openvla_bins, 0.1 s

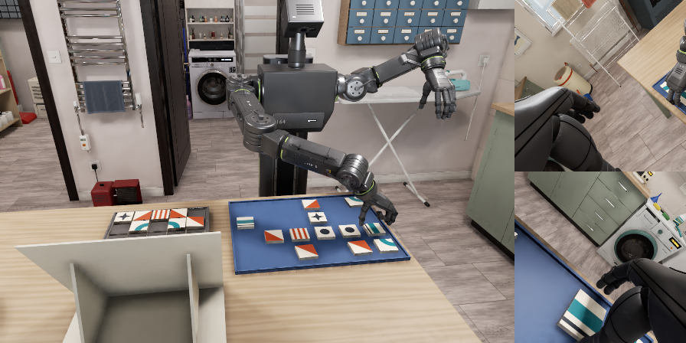R 341 145 1025, -1 90 44, 99 -5 12, 67, tips 13 -1 104, 20 79 106, 6 79 105, -8 33 55, -18 33 50. L 505 -178 1031, 0 90 44, -13 -43 89, 81, tips 13 10 103, 18 -89 104, 3 -90 105, -11 -90 102, -24 -88 86. Base. Camera 1475, 0 -90 -44

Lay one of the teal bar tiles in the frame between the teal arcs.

128 128 128 128 128 128 211 128 128 128 128 128 128 128 128 128 128 128 128 128 128 128 128 128 128 128 128 128 255 128 128 128 128 128 128 128 128 128 128 128 128 128 128 128 128 128 128
